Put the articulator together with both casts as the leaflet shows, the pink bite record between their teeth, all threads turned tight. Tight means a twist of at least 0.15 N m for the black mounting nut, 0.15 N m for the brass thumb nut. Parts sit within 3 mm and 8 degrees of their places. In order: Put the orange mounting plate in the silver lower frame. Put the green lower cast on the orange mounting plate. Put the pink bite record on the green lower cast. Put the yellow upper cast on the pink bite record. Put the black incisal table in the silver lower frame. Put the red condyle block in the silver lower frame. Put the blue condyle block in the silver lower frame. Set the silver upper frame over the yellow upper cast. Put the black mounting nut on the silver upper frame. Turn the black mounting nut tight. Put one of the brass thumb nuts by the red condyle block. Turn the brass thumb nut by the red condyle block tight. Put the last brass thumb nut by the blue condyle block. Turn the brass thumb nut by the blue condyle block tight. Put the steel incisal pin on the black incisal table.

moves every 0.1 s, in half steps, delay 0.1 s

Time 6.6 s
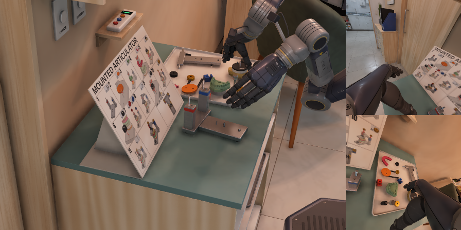C534 R566728665517599499438511578096t515488623i521606624m504606625r487607622l472604602e606670715 L556700581442575533548498588096t515512623i521394624m504394625r487393622l472396602e624726621

R502492500 L502494498
R502480500e500482498 L502480498e500482500
R502464498e498464498 L502464500e502464500
R502452498e498454498 L502452500e498454500
R502446500e500454498 L504446498e492450502
R502450500e500456500 L502450498e494452502
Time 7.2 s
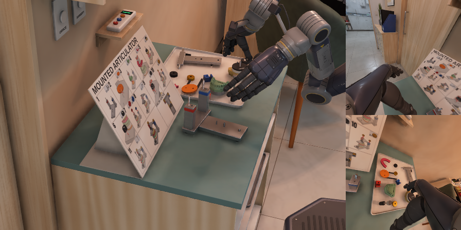C534 R566719665516599499438511578096t515488623i521606624m504606625r487607622l472604602e606660715 L556691580442575533548498588096t515512623i521394624m504394625r487393622l472396602e622716621

R502456500e500458498 L500456500e500458500
R502462498e498462498 L502464500e504464498
R502474498e498470498 L502474500e512474495
hold
hold
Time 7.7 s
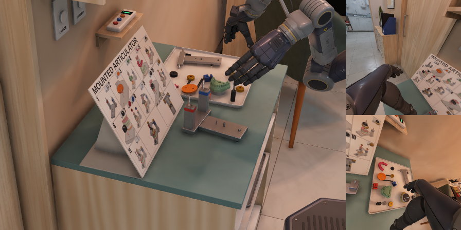C534 R566710665517599499438511578096t515488623i521606624m504606625r487607622l472604602e606652715 L556681581442575533548498588096t515512623i521394624m504394625r487393622l472396602e624708621

L502500498
hold
hold
hold
Ri499500500m500487500r500495501
Ri496500500m500461491r500472499l501485506
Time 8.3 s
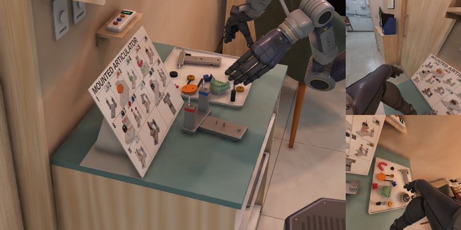C534 R566710665517599499438511578096t515488623i521606624m504606625r487607622l472604602e606652715 L556682580442575533548498588096t515512623i521394624m504394625r487393622l472396602e624708621

Ri495500500m501443468r501440477l505454502
Ri495500500m502453453r502441452l507437478
Rm502476459r504465447l506452454
Rr502492467l504480458
Rr500500488l501498479
